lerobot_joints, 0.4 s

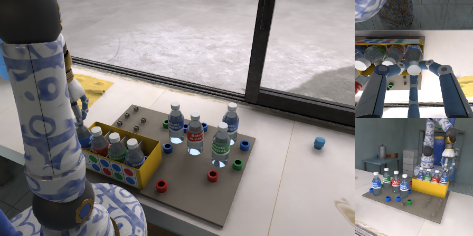R joints -15 9 47 120 -9 52 -10, 258 308 205, 2 2 -100, 23 97 3, 24, tips 0 -19 146, 17 11 146, -19 10 147. Torso joints 589. Base. Camera -18 -388 748, 56 54 -63, 67 -74 -3
{"j1.pos": -14.6, "j2.pos": 9.5, "j3.pos": 46.7, "j4.pos": 119.6, "j5.pos": -9.4, "j6.pos": 52.5, "j7.pos": -10.2, "grip.pos": 17, "thumb_x.pos": 0.0, "thumb_y.pos": -19.0, "thumb_z.pos": 146.2, "index_x.pos": 17.0, "index_y.pos": 10.6, "index_z.pos": 146.2, "middle_x.pos": -18.8, "middle_y.pos": 9.7, "middle_z.pos": 146.7, "t1.pos": 589.0, "forward.pos": 0.0, "left.pos": 0.0, "turn_left.pos": 0.0}

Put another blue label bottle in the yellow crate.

{"j1.pos": -15.6, "j2.pos": 11.5, "j3.pos": 46.3, "j4.pos": 121.4, "j5.pos": -11.8, "j6.pos": 49.2, "j7.pos": -7.8, "grip.pos": 7, "thumb_x.pos": 0.0, "thumb_y.pos": -3.7, "thumb_z.pos": 138.6, "index_x.pos": -2.0, "index_y.pos": 0.5, "index_z.pos": 135.2, "middle_x.pos": 2.7, "middle_y.pos": -2.1, "middle_z.pos": 134.7, "t1.pos": 589.3, "forward.pos": 0.0, "left.pos": 0.1, "turn_left.pos": 0.0}
